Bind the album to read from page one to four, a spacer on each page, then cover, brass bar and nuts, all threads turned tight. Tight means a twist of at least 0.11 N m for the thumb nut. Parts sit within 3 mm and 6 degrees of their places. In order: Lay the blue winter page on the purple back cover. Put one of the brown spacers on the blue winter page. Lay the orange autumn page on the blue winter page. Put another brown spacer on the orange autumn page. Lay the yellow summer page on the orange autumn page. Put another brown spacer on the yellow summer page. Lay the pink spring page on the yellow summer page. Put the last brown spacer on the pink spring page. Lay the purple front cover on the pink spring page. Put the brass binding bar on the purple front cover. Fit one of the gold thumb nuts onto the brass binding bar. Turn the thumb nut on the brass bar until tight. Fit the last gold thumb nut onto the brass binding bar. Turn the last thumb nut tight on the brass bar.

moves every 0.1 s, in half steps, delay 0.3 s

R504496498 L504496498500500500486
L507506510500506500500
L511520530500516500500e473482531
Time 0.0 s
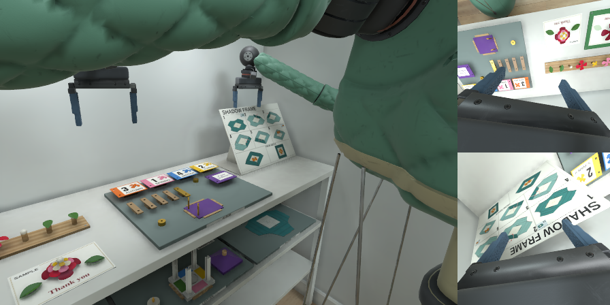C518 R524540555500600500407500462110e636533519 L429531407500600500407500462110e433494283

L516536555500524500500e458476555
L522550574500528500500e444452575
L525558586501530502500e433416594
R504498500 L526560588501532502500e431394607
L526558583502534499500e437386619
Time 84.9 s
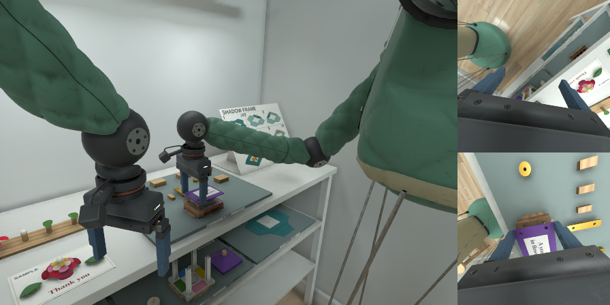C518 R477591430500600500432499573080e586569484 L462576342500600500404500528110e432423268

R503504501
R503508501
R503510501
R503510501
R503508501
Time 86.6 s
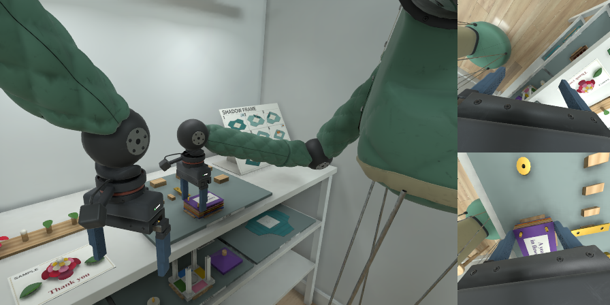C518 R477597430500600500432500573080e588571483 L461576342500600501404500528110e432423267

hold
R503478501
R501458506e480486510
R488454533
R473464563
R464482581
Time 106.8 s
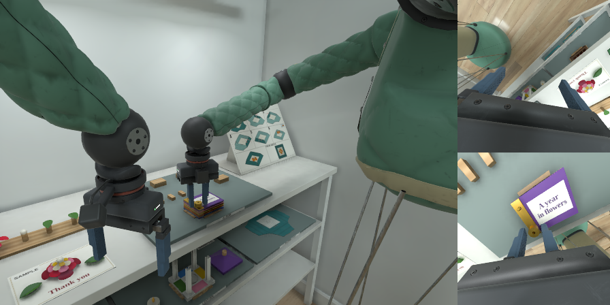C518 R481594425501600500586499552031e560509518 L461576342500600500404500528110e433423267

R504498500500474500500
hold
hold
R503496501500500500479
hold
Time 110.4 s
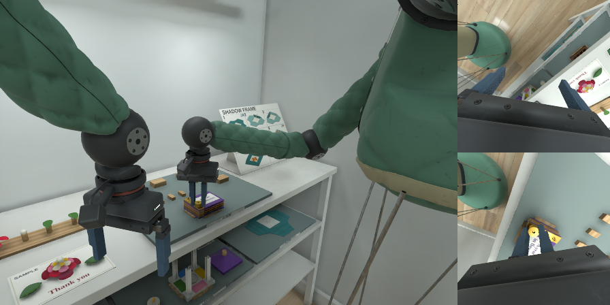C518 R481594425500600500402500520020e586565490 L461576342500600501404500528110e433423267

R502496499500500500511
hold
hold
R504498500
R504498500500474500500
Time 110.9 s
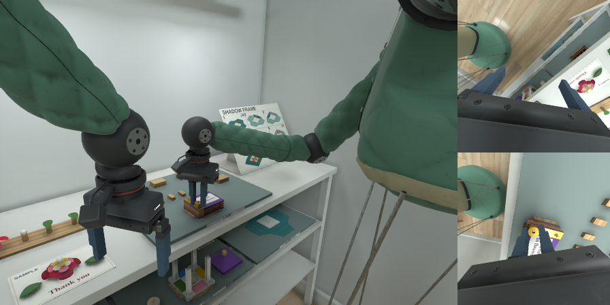C518 R481594425500600500405500531030e587566489 L461576342500600500404500528110e433423267

R503498501500428500500
R501496502501394502500e467436555
R501496502500384500500
R503496501500384500500
R504498500500384500500e467436546
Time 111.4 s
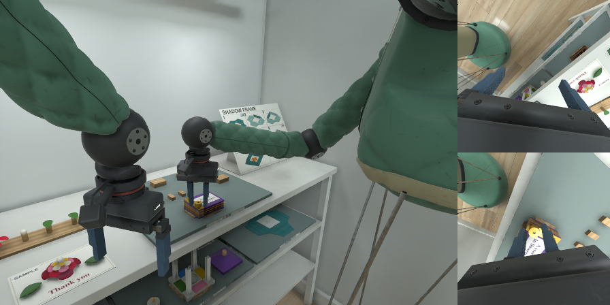C518 R481594425500600500400500498031e585563492 L462576341500600501404500528110e433423267

R504496498500384500500
R502496499499382498500
R503496501499384498500
R503496501497384499500e468438530
R503496501498384501500
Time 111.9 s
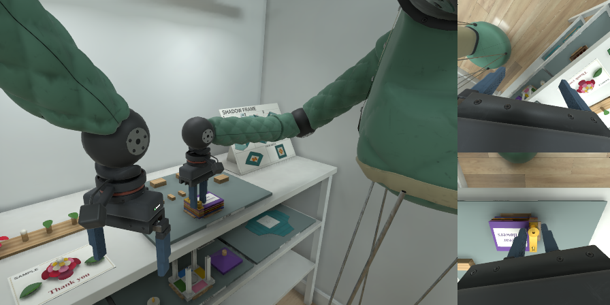C518 R481594425500600500463500407031e576543507 L461576342500600501404500528110e433423267

R503496501500382500500
R504498498500384500500
R502496499500384500500e467444514
R503496501499384498500
R503496501500384500500
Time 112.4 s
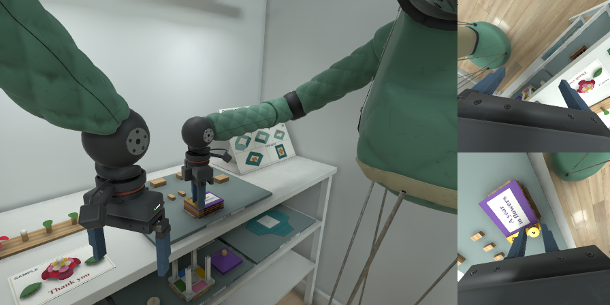C518 R481594425500600500556500417031e571530514 L461576342500600500404500528110e433423267

R504498500500382500500
R503498501500382500500e467446505
R503496501500384500500
R503496501500382500500
R504498498500382500500
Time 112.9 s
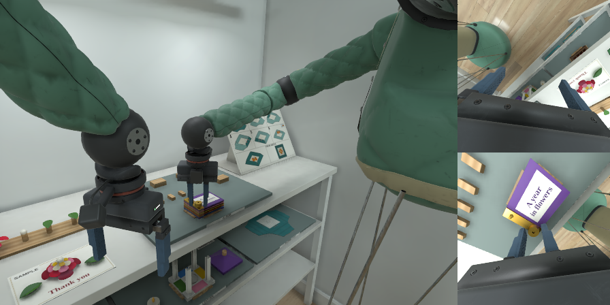C518 R481594425500600500598500519031e562513518 L461576342500600500404500528110e433423267

R502498499499384498500
R503496501500410500500e474460497
R503496501500456500500
R504496500500488500500
hold
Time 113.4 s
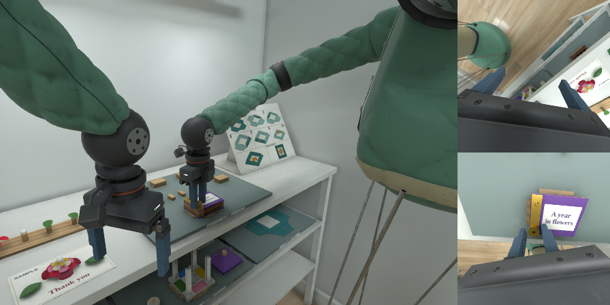C518 R481594425500600501536499593031e555500519 L461576342500600501404500528110e433423267

R503498501
hold
hold
hold
R503498501
hold
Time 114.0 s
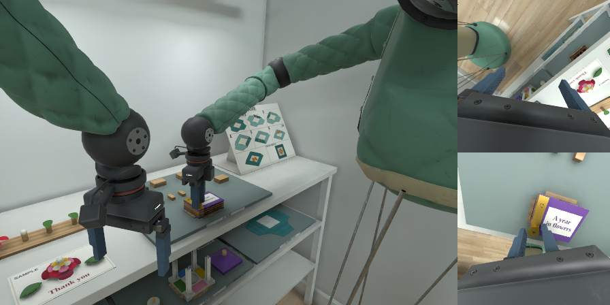C518 R481594425500600501531499595031e555499519 L461576342500600501404500528110e433423267

R503498501
hold
R503498501500500500479
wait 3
R502498499500508500500
R502498499500548500500
R502498499500590500500
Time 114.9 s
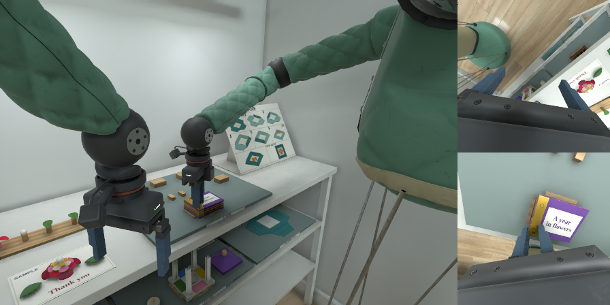C518 R481594425501600501531499595020e555499519 L461576342500600501404500528110e433423267

R504498500500612500500
R504498500501616502500
R504498500501616502500e521550492
R504498500500616500500
R502498499500616500500
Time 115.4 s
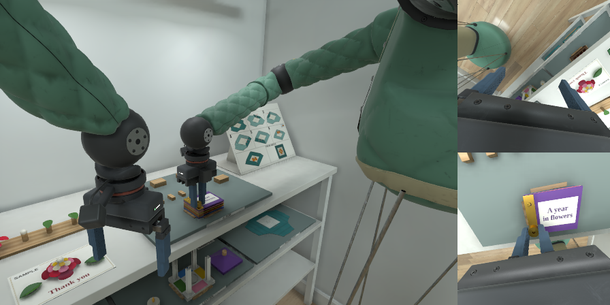C518 R481594425501600500576499565020e559507519 L461576342500600501404500528110e433423267

R502498499500616500500
R503498501500618500500e521554485
R503498501500616500500
R504498498500614500500
R504498498500616500500
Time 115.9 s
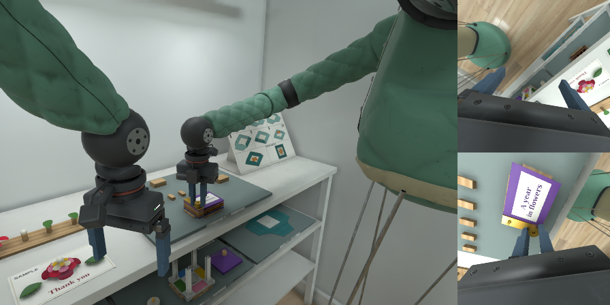C518 R481594425501600500593499464020e566521516 L461576342500600501404500528110e433423267

R504498498500616500500e520554474
R502498499500616500500
R502498499500616500500
R503498501500616500500
R503498501500618500500e521558462
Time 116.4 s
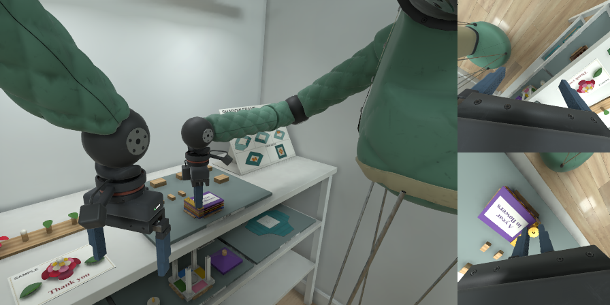C518 R481594425500600499513499401020e573535512 L461576342500600501404500528110e433423267

R504498500500616500500
R504498500502616499500
R502498499502618499500e518562446
R502496499501618502500
R503496501501608502500
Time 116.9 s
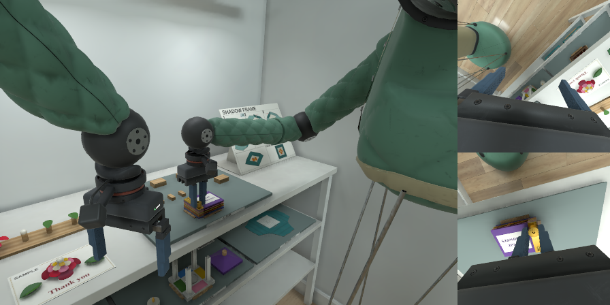C518 R481594425500600499414499449020e582554500 L461576342500600501404500528110e433423267

R504498500500568500500
hold
hold
hold
hold
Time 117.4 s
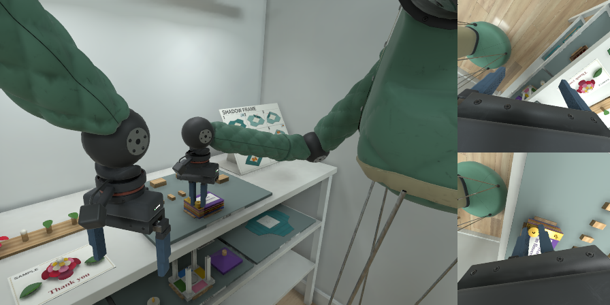C518 R481594425500600500404500529020e587566489 L461576341500600501404500528110e433423267

hold
R503496501
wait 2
R503496501503500501511
hold
R502496499500500500500
Re490496503
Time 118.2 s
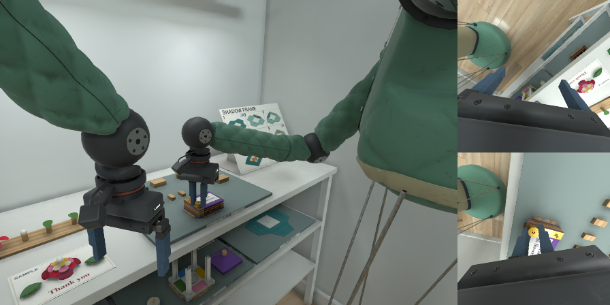C518 R481594425500600500405500531020e587566489 L461576342500600501404500528110e432423267

R503498501500476500500
R503496501500430500500
R503496501500396500500e469440554
R503496501500384500500
R503496501500382500500
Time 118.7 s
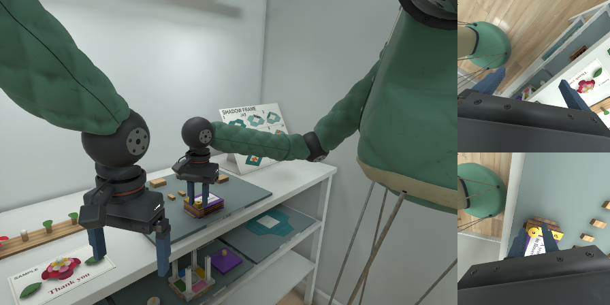C518 R481594425500600500402500518031e585562493 L461576342500600501404500528110e433423267

R503496501497382499500e466434544
R502496499497382499500
R502496499500386500500
R504498500500384500500e466440531
R504498500500384500500
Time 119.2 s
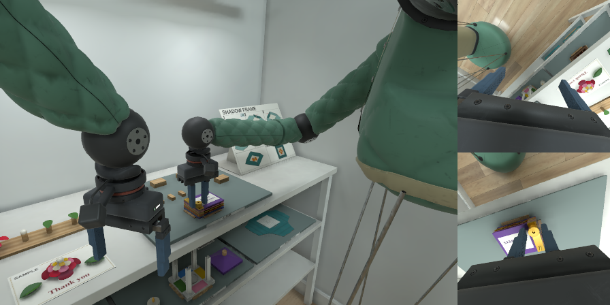C518 R481594425500600500436500423031e577545506 L461576342500600500404500528110e433423267

R503496501500384500500
R502496499499386498500
R502496499499384498500e466440517
R503498501500386500500
R503496501500382500500
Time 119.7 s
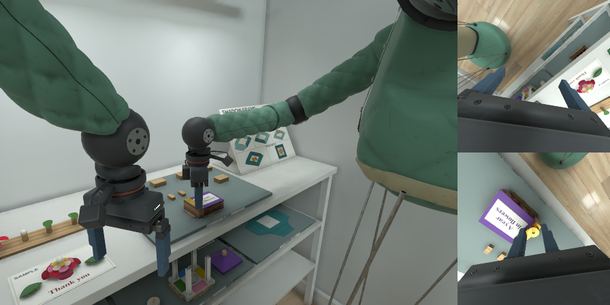C518 R481594425500600500527500404031e572533513 L461576342500600501404500528110e433423267

R504498500499384498500
R503496501499382498500e466446508
R503496501498382501500
R503496501498384501500
R503496501500384500500
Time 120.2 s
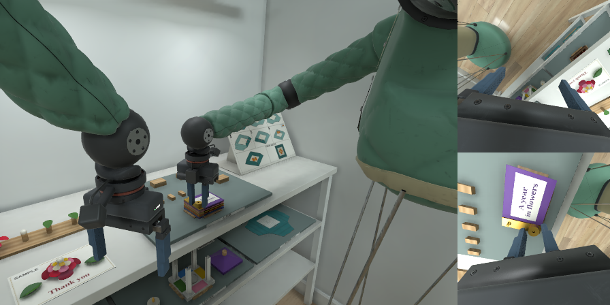C518 R481594425501600500597499477031e564518517 L461576342500600500404500528110e433423267

R502496499500384500500e466448499
R502498499500384500500
R503498501500410500500
R504496500500456500500
hold
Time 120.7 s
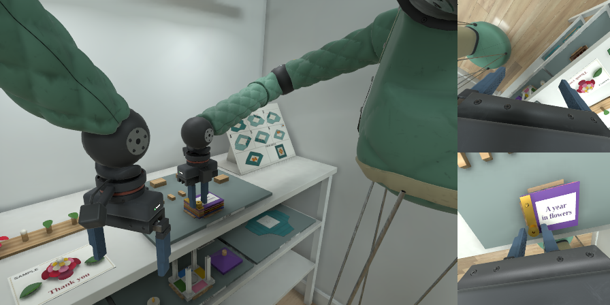C518 R481594425500600501558499581031e556501519 L461576342500600500404500528110e433423267

hold
R503498501500500500500
hold
hold
R503498501500500500479
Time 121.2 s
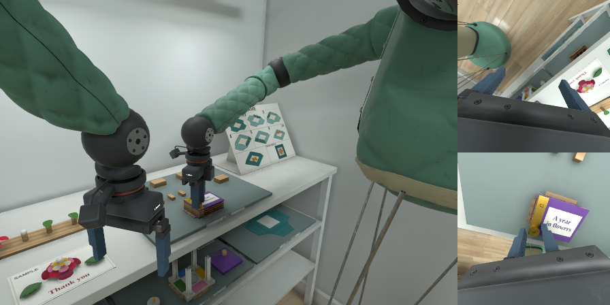C518 R481594425500600501531499595031e555499519 L461576342500600501404500528110e433423267

hold
hold
hold
hold
hold
R504498498500526500500
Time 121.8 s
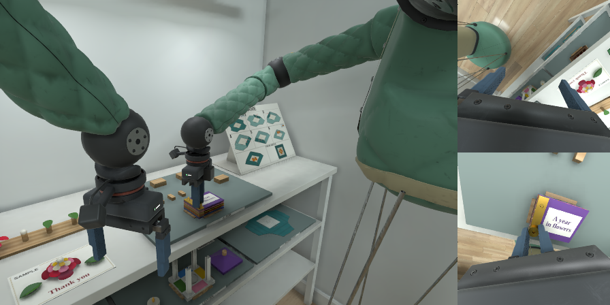C518 R481594425500600501531499595020e555499519 L461576342500600501404500528110e433423267

R504498498500572500500
R504498500500604500500
R503498501500614500500e520548495
R503498501500616500500
R502498499500616500500
R504498498500618500500
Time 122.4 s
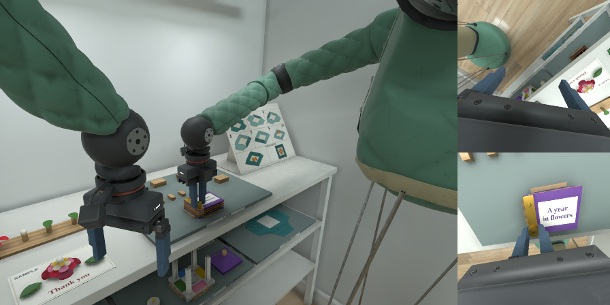C518 R481594425501600500583499556020e559507519 L461576342500600501404500528110e433423267

R504498498500618500500
R504498500500614500500e520550486
R503498501500616500500
R503498501500618500500
R504498498500616500500
